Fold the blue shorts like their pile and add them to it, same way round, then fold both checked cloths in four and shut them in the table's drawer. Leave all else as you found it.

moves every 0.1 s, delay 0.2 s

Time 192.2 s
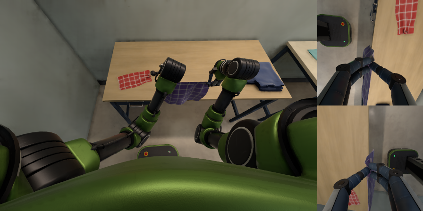C564 R572631353500599514513514402000t500491646i512505647m488505647e561649281 L509631350499599514493486599000t500507645i512494646m488494646e473641279

hold
hold
R500499498
hold
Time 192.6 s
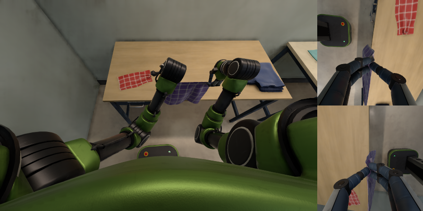C564 R573631352500599514513514402000t500491646i512505647m488505647e562649279 L510631349499599513493486599000t500507645i512494646m488494646e474641278

hold
hold
hold
hold
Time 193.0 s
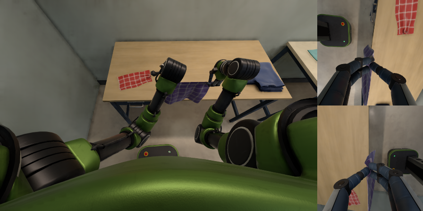C564 R573631352500599514513514402000t500491646i512505647m488505647e562649280 L510631350499599514493486599000t500507645i512494646m488494646e474641279

hold
hold
hold
hold
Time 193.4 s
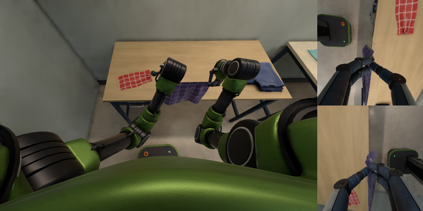C564 R573631352500599514513514402000t500491646i512505647m488505647e562649280 L510631349499599514493486599000t500507645i512494646m488494646e474641279

hold
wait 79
R499505497 L499505497
R499512494 L499512495
R499523492 L499523493
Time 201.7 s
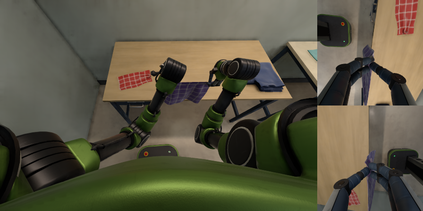C564 R573631352500599514513514402000t500491646i512505647m488505647e562649279 L510631350499599514493486599000t500507645i512494646m488494646e474641278

R499530493501500501500 L498531493501500499500
R499536495 L498537495
R499538498 L499539497
R499540500 L499540499
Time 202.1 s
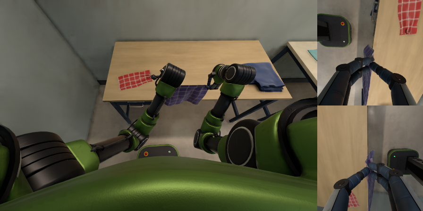C564 R573640350499599514513514402000t500491646i512505647m488505647e559651269 L510639348499599514493486599000t500507645i512494646m488494646e469645272

R499540501 L499540501
R499539503 L499539503
R499538505 L499539506
R499535512 L499536512
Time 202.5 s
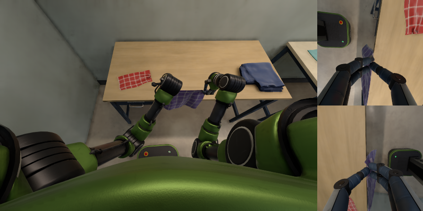C564 R573652351499599514513514402000t500491646i512505647m488505647e556652261 L510652348499599514493486599000t500507645i512494646m488494646e465647268

R499533518 L498534519
R499527525 L498528526
R499523530 L498523531
R499517534 L498518534
